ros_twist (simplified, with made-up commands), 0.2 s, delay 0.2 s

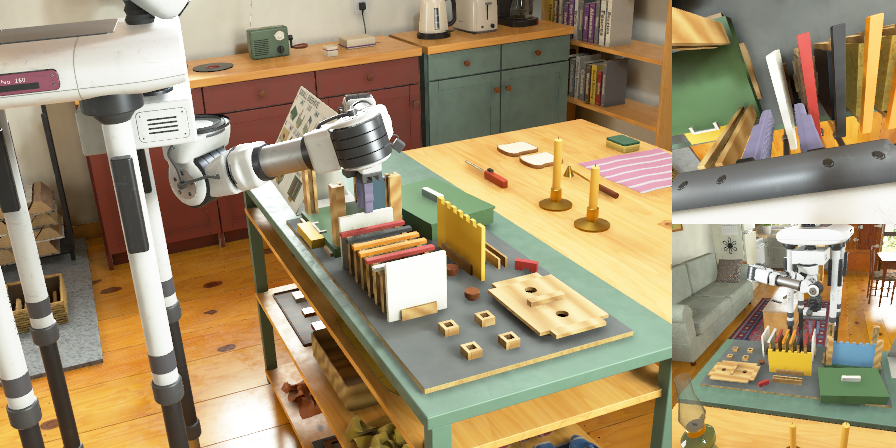R 591 134 161, 1 0 -100, 14 -99 0, 26. Base. Camera 236 -1453 807, 16 91 -39, 98 -21 -7

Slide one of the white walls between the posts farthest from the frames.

twist: {linear: {x: 0.000, y: 0.001, z: -0.059}, angular: {x: 0.00, y: 0.00, z: 0.00}}
gripper: {position: 0.026}
cmd_vel: {linear: {x: 0.000, y: 0.000}, angular: {z: 0.00}}
